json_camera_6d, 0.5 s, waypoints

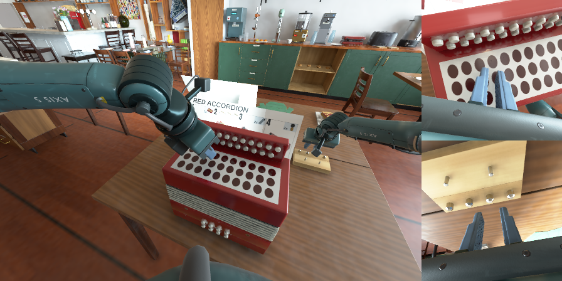R 447 28 703, 19 40 90, -93 -23 30, 26. L -7 27 377, 37 47 80, 66 47 -58, 12. Base. Head -4 38. Camera 520, 0 -79 -62
{"right": {"position": [0.447, 0.028, 0.703], "rotation": [-0.328, 0.888, -0.322, -0.925, -0.234, 0.298], "gripper": 0.026}, "left": {"position": [-0.007, 0.027, 0.377], "rotation": [0.653, -0.745, 0.137, 0.661, 0.472, -0.584], "gripper": 0.012}, "base": [0.000, 0.000, 0.000], "head": [-0.073, 0.666]}

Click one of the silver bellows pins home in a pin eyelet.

{"right": {"position": [0.445, 0.049, 0.718], "rotation": [-0.322, 0.889, -0.324, -0.928, -0.230, 0.292], "gripper": 0.022}, "left": {"position": [-0.007, 0.027, 0.377], "rotation": [0.653, -0.745, 0.137, 0.661, 0.472, -0.584], "gripper": 0.012}, "base": [0.000, 0.000, 0.000], "head": [-0.073, 0.666]}
